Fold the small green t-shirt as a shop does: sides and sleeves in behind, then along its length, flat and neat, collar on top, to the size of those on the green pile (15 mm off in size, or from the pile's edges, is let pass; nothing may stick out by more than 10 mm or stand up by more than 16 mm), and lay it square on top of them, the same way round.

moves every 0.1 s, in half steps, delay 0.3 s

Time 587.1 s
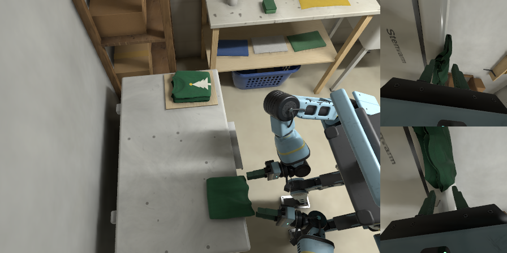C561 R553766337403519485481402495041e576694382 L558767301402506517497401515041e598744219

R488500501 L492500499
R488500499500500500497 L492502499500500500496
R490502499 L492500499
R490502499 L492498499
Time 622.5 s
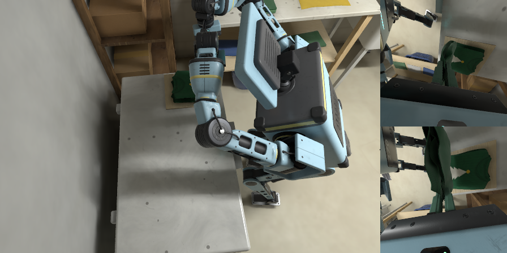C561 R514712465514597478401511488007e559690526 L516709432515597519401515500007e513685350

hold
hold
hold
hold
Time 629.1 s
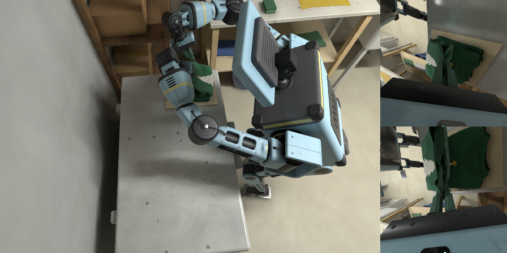C561 R494735472537590479407536490007e542700516 L492732439539590520408540502007e505705363

R482520501499500496500 L480522500
R484522501499500496500 L482522499500500498500
R486520500 L484524501499500496500
R484520499502500498500 L484524501
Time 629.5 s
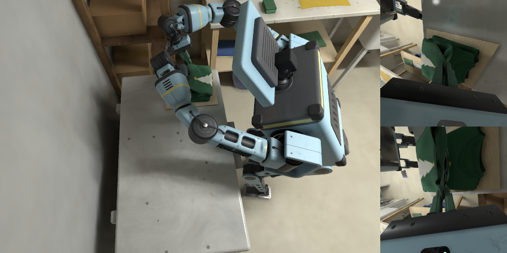C561 R490739472539590479408538490007e539701513 L488737439542589520409542503007e505708365

R484520499502500498500 L484522499500500498500
R487518498500500498500 L486520498500500498500
R490518500500500498500 L490520500500500498500
R492516499499500496500 L492518499500500498500
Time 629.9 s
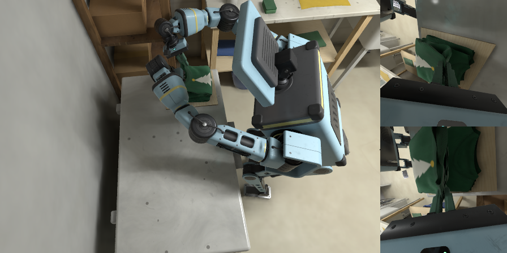C561 R486743472541589479409540490007e536704509 L484742439543588520410544503007e505711367

R494514499 L492516499500500498500
R494512499 L492514501
R496510501502500498500 L496510501500500498500
R498506500 L498506500
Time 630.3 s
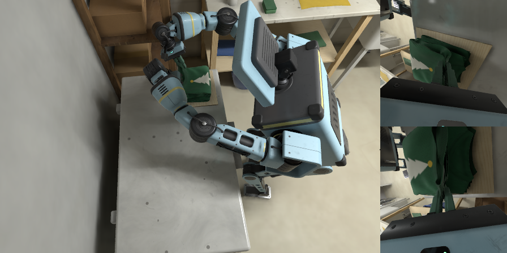C561 R483748472543588478410542490007e533707506 L481747438545587520411545503007e505714370

hold
L500500500
hold
R500500500500500500508 L500500500500500500508
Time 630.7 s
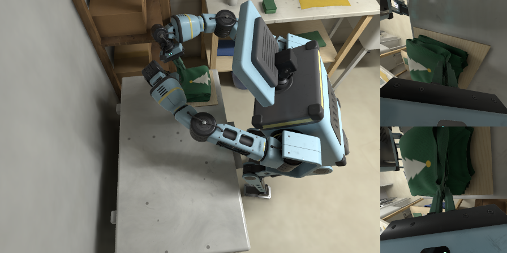C561 R483749472544587479410543490007e533708505 L480748439546587520411546502007e505715371

R498500500 L498500500
R496500501500500500511 L496500501500500500516
R492500501 L492500501
R490500502500500500510 L490500500500500500510
R488500500498500502500 L488498500500500502500
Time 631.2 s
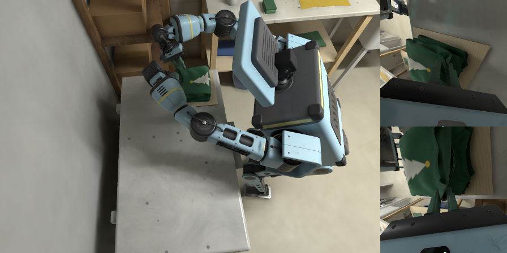C561 R482749472544587479410543490022e532708504 L480749439546587520411546502022e506715372

R486498500499500504509 L486498500501500504509
R488498500501500504500 L488498502501500504500
R488498500501500504504 L488500502499500504504
R488498500499500506500 L488500500499500504500
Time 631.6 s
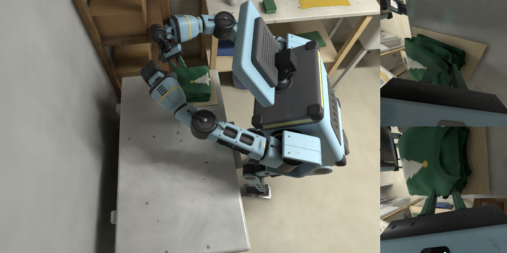C561 R480749472544587479410542490035e531708502 L478748439545587520411546502035e506714374

R490498502 L490498500501500506500
R492496501501500504500 L492496499501500506500
R494496499501500504500 L492494499
R496496499 L496496501500500502500
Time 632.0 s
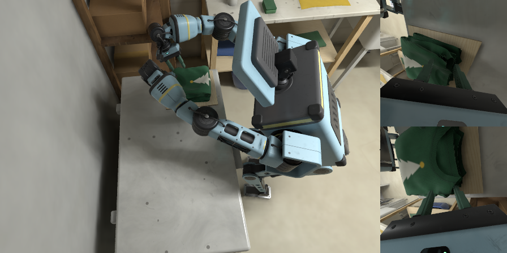C561 R478749472540589479408539490048e531708500 L475748439543588520410543502048e508713377

hold
hold
hold
R496492501501500504500 L496492501499500504500
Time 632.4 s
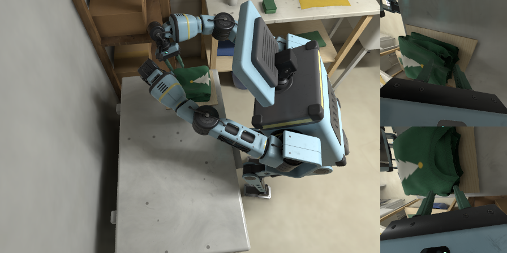C561 R476748472538590479408537490048e531708500 L474747439540589520409540503048e508713377

R492484499499500508500 L492484499499500508500
R494478499500500510500 L494478499499500508500
R496474501500500510500 L494474499499500508500
R498470500500500510500 L496470501500500512500e500472488
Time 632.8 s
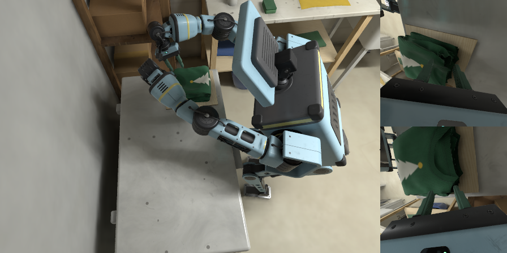C561 R475747472536591479407535490048e531706500 L473746439538590520408538502048e508711377

R500468500500500512500 L500468502500500514500e498470478
R504468499499500516500 L504466499499500516500
R508470501499502518500e529472539 L508468499499500516500
R511474502499502516500 L513474502501500516500
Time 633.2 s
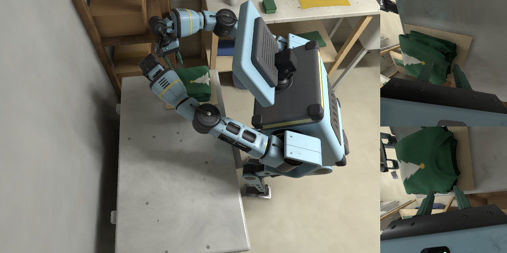C561 R475742472530593479405529490048e532703502 L472741439532593520405532502048e508708376

R512480500500500512500 L512482500500500512500
L506490499499500506500
R502498500498500502500 L502496500500500502500
hold
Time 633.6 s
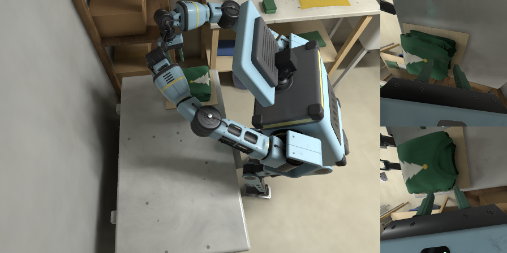C561 R476735472518596478402516491048e538698509 L474734439520596519402520502048e508702369

hold
R503502506502500500497 L503504493500500500497
R506506513504500501496 L508508486498500502500
R510510521505502503500 L510510478497498505500
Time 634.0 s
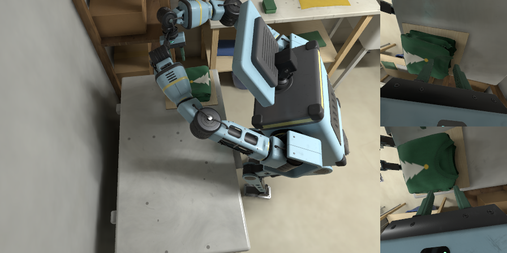C561 R477734472515596478401513490048e540697512 L475733439517597519401517502048e508701367

R512514524505502503497 L512514474495498505496
R513518528507504503500 L515518469495498505500
R513522528509504505500 L517522469495498505500
R515526526511504504500 L517528469493498505500
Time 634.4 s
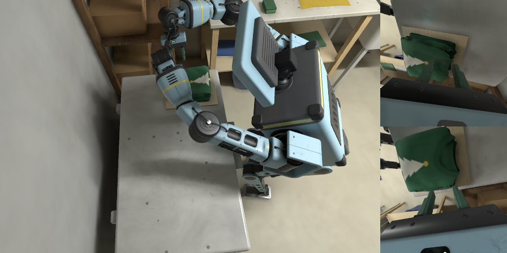C561 R479736476513597480401512492041e543698516 L477735435514597517401514501041e506701360

R514528522511504504496 L518532475493498507495
R511532514509502506500 L516534485493498507500e498498480
R508534509505502507500 L515534493493500507500
R505536505503502506500 L514534498495500507500
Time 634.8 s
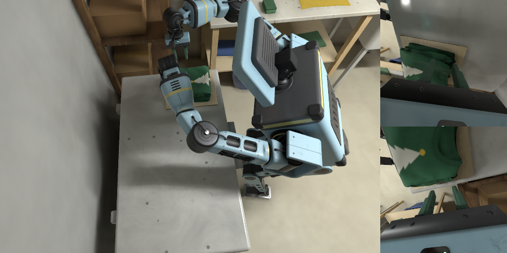C561 R482740481510599486401509495041e546698520 L480739429510599514401510499041e504702353

R504536501503500506495 L512536498497498507496
R504532501503500506500e508504511 L510534498497498505500
R502528502503500506500 L508530501497500505500
R500522502 L506524501
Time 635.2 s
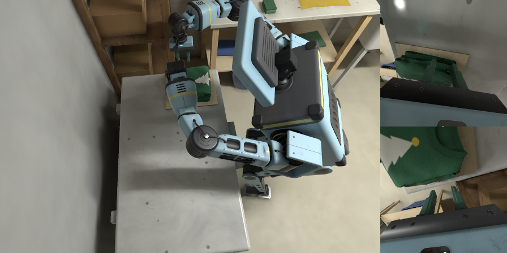C561 R483747483505599491400505497037e549701525 L483747427504600509400504498036e504703349

R500518500500502502500 L504518499498500502500
L502508500
R500502500500500502497 L502502502500500500497
R500500500500498500497
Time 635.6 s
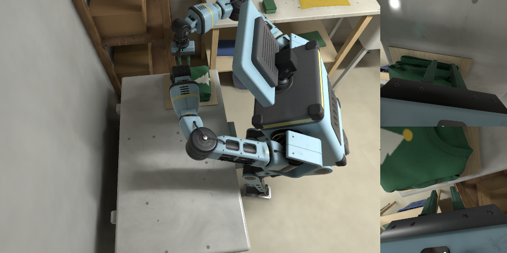C561 R484754484501600493400501497032e550702527 L485754427501600507400501497032e503705349

L500500500
R500500500500500500500
hold
hold
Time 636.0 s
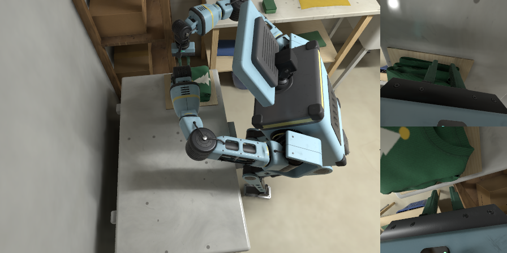C561 R484755484500600493400500497029e550703527 L485755427500600507400500497029e503705349

R502498498500500500505 L500502500504500501500
R501498496498500500500 L500502502506500501500
R501498494494500499500 L500502502508500501500
R503500493494500499500 L501502504510500500500
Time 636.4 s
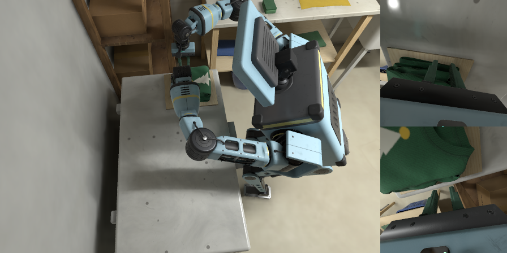C561 R484755484500600493400500497029e550703527 L485755427500600507400500497029e503705349

R503500491494500501500 L501504506512500500500
R502498489492500499500 L503502508514500500500
R502500487494500499500 L501502508516500499500
R502502486496500501500 L500502510514500502500
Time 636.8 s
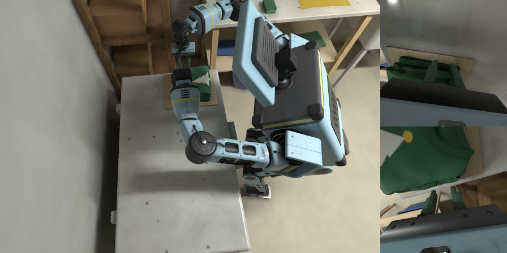C561 R484755482501599490400500497034e551703527 L485756427499599513400500497029e503707345

R501500484496500501500 L501502516513500502500
R502500486496500499500 L502502520512500500500e499506496
R500500488 L500502520510500498500e499504504
R498500490498500500500 L499500516506500499500e499504506
